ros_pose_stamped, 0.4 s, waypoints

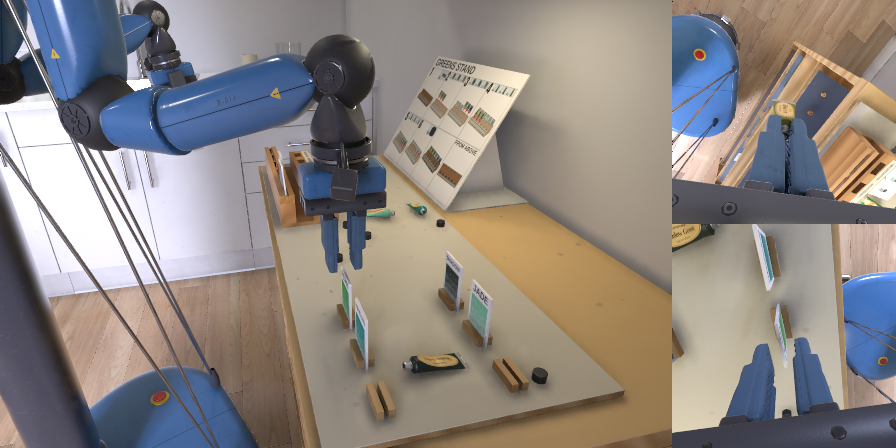R 277 -453 104, 0 0 -100, -93 38 0, 21. L 308 242 161, 17 -4 -99, 99 0 17, 8. Base. Camera -3 -861 387, 50 75 -43, 83 -56 -3
right_pose: {position: {x: 0.2771, y: -0.4535, z: 0.1036}, orientation: {x: -0.557, y: 0.831, z: 0.002, w: 0.000}}
right_gripper: {position: 0.0205}
left_pose: {position: {x: 0.3084, y: 0.2416, z: 0.1606}, orientation: {x: 0.706, y: 0.703, z: 0.046, w: 0.072}}
left_gripper: {position: 0.0078}
base: {forward: 0.0000, left: 0.0000, turn_left: 0.000}

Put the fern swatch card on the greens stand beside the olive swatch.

right_pose: {position: {x: 0.2787, y: -0.4564, z: 0.0721}, orientation: {x: -0.556, y: 0.831, z: 0.001, w: 0.000}}
right_gripper: {position: 0.0206}
left_pose: {position: {x: 0.3084, y: 0.2415, z: 0.1606}, orientation: {x: 0.706, y: 0.703, z: 0.046, w: 0.072}}
left_gripper: {position: 0.0000}
base: {forward: -0.0001, left: 0.0000, turn_left: 0.000}
